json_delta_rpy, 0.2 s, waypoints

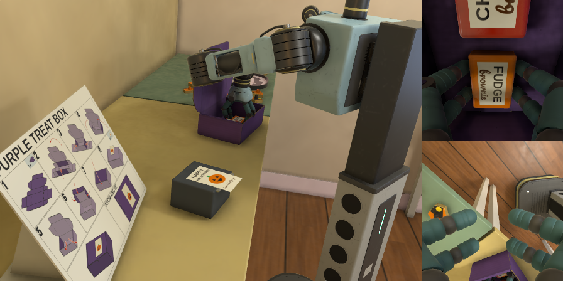R 423 -356 1022, 0 0 -100, -99 11 0, 29, tips 19 -23 109, 19 23 109, -19 23 109, -19 -23 109. L 434 -18 870, 0 0 -100, 93 36 0, 46, tips 19 31 131, 19 -31 131, -19 -31 131, -19 31 131. Base. Camera -513 1066 1406, 64 -65 -40, -68 -73 8

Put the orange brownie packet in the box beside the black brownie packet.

{"right": {"position": {"x": 0.0, "y": -0.1, "z": 0.0}, "thumb": {"thumb_x": 0.0, "thumb_y": 0.1, "thumb_z": -0.6}, "index": {"index_x": 0.0, "index_y": -0.3, "index_z": -0.1}, "middle": {"middle_x": 0.0, "middle_y": -0.1, "middle_z": -0.3}, "ring": {"ring_x": 0.0, "ring_y": 0.2, "ring_z": -0.4}}, "left": {"position": {"x": -0.9, "y": 0.2, "z": 5.4}, "grip": 0.46, "thumb": {"thumb_x": 0.0, "thumb_y": 4.0, "thumb_z": 0.0}, "index": {"index_x": 0.0, "index_y": -4.0, "index_z": 0.0}, "middle": {"middle_x": 0.0, "middle_y": -4.0, "middle_z": 0.0}, "ring": {"ring_x": 0.0, "ring_y": 4.0, "ring_z": 0.0}}, "base": {"forward": 0.1, "left": 0.0, "turn_left": 0.0}}
